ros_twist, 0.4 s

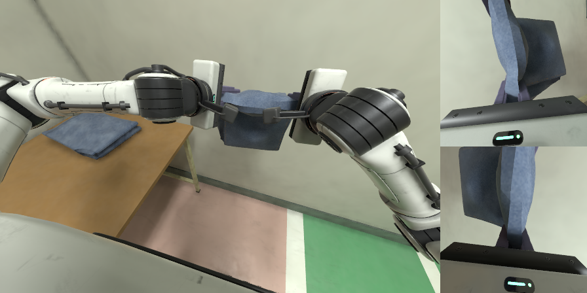R 547 -76 1128, 90 8 -42, 42 3 91, 17. L 537 84 1128, 87 -28 -41, -42 2 -91, 15. Base. Head 15 48. Camera 143 21 1344, 65 17 -74, 26 -97 0

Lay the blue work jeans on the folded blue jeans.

right_twist: {linear: {x: 0.000, y: 0.000, z: 0.000}, angular: {x: 0.00, y: 0.00, z: 0.00}}
right_gripper: {position: 0.009}
left_twist: {linear: {x: 0.000, y: 0.000, z: -0.001}, angular: {x: 0.00, y: 0.00, z: 0.00}}
left_gripper: {position: 0.008}
cmd_vel: {linear: {x: 0.107, y: 0.000}, angular: {z: 0.002}}
head: {pan: 0.00, tilt: 0.00}
